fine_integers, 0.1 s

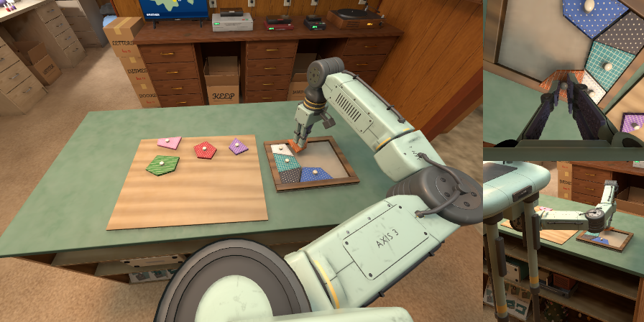R 700 -269 63, 0 0 -100, -46 89 0, 12. Base. Head -5 51. Camera 232 -7 542, 63 -6 -78, -9 -100 0
70024,-26930,6342,-7382,30524,28,1231,0,0,0,-880,8887

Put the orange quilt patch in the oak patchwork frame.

70036,-26953,5105,-7377,30520,19,1169,0,0,0,-877,8877
